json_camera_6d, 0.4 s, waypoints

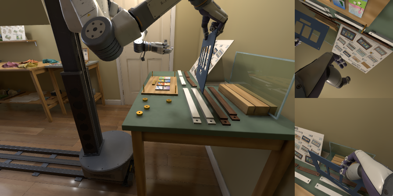R 251 -251 544, 8 61 79, 99 1 -10, 0, tips 16 40 125, 22 53 125, 6 50 123, -10 43 56, -22 42 51. L 156 -368 968, 82 -39 41, -56 -61 56, 35, tips 15 -22 125, 24 -71 125, 6 -72 125, -10 -40 66, -21 -39 59. Base. Camera 1078, -3 -92 -40
{"right": {"position": [0.251, -0.251, 0.544], "rotation": [0.068, -0.792, 0.607, 0.995, 0.006, -0.103], "gripper": 0.000, "thumb": [0.016, 0.040, 0.125], "index": [0.022, 0.053, 0.125], "middle": [0.006, 0.050, 0.123], "ring": [-0.010, 0.043, 0.056], "little": [-0.022, 0.042, 0.051]}, "left": {"position": [0.156, -0.368, 0.968], "rotation": [-0.032, 0.694, 0.719, -0.564, -0.606, 0.560], "gripper": 0.035, "thumb": [0.015, -0.022, 0.125], "index": [0.024, -0.071, 0.125], "middle": [0.006, -0.072, 0.125], "ring": [-0.010, -0.040, 0.066], "little": [-0.021, -0.039, 0.059]}, "base": [0.000, 0.000, 0.000]}

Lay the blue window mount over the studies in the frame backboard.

{"right": {"position": [0.250, -0.251, 0.544], "rotation": [0.068, -0.791, 0.607, 0.995, 0.006, -0.103], "gripper": 0.000, "thumb": [0.018, 0.080, 0.101], "index": [0.019, 0.034, 0.115], "middle": [0.004, 0.030, 0.108], "ring": [-0.011, 0.042, 0.056], "little": [-0.022, 0.042, 0.051]}, "left": {"position": [0.143, -0.366, 0.963], "rotation": [0.141, 0.146, 0.979, -0.664, -0.719, 0.203], "gripper": 0.035, "thumb": [0.015, -0.022, 0.125], "index": [0.024, -0.072, 0.125], "middle": [0.006, -0.072, 0.125], "ring": [-0.010, -0.040, 0.067], "little": [-0.021, -0.040, 0.060]}, "base": [0.000, 0.000, 0.000]}
